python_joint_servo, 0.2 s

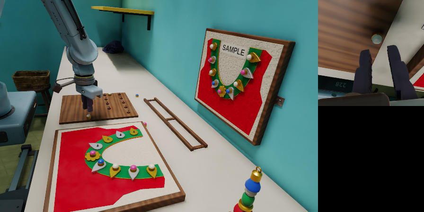R joints 44 29 36 138 -51 28 -6, 389 -83 57, 0 0 -100, 49 -87 0, 20. Torso joints 480. Base. Camera 370 -805 385, 36 84 -41, 93 -36 8
arm.servo_j([0.766, 0.506, 0.631, 2.403, -0.894, 0.496, -0.110])
arm.gripper.move(0.020)
torso.move(0.480)
base.move(0.000, 0.000, 0.000)

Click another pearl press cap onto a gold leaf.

arm.servo_j([0.719, 0.535, 0.580, 2.401, -0.932, 0.461, -0.056])
